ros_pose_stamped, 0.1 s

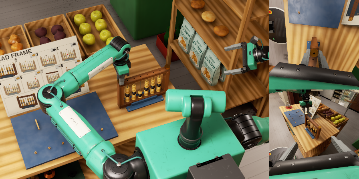R 413 -375 359, 51 70 -50, 86 -45 25, 110. L 601 49 204, 0 0 -100, 100 -2 0, 26. Base. Camera -590 475 1588, 61 -25 -75, -36 -93 2
right_pose: {position: {x: 0.4132, y: -0.3751, z: 0.3591}, orientation: {x: -0.706, y: -0.500, z: -0.475, w: 0.159}}
right_gripper: {position: 0.1100}
left_pose: {position: {x: 0.6014, y: 0.0492, z: 0.2039}, orientation: {x: 0.713, y: 0.701, z: -0.001, w: 0.002}}
left_gripper: {position: 0.0259}
base: {forward: 0.0000, left: 0.0000, turn_left: 0.000}

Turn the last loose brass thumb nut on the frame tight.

right_pose: {position: {x: 0.4131, y: -0.3749, z: 0.3592}, orientation: {x: -0.706, y: -0.500, z: -0.475, w: 0.158}}
left_pose: {position: {x: 0.6008, y: 0.0493, z: 0.2030}, orientation: {x: 0.857, y: 0.516, z: -0.002, w: 0.001}}
left_gripper: {position: 0.0000}
base: {forward: -0.0001, left: 0.0000, turn_left: 0.000}
